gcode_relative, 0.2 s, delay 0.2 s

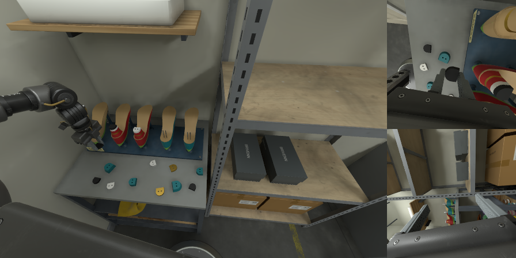R 75 -215 -26, 99 9 10, 11 -11 -99, 110. L 444 575 172, 0 0 -100, 100 0 0, 30. Base. Camera 128 19 750, 67 16 -73, 23 -97 0

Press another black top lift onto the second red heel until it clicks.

T2 G91 G1 X35.9 Y-36.0 Z12.3 A-0.4 B-0.1 C2.8 S27.1
